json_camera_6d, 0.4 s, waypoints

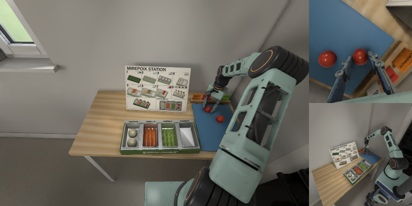R 372 28 887, 0 67 74, -72 -51 47, 44. Base. Camera 1580, 0 -67 -74
{"arm": {"position": [0.372, 0.028, 0.887], "rotation": [-0.696, 0.531, -0.484, -0.718, -0.514, 0.469], "gripper": 0.044}, "base": [0.000, 0.000, 0.000]}

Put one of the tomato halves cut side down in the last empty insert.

{"arm": {"position": [0.370, 0.023, 0.874], "rotation": [-0.696, 0.531, -0.484, -0.718, -0.514, 0.469], "gripper": 0.040}, "base": [0.000, 0.000, 0.000]}
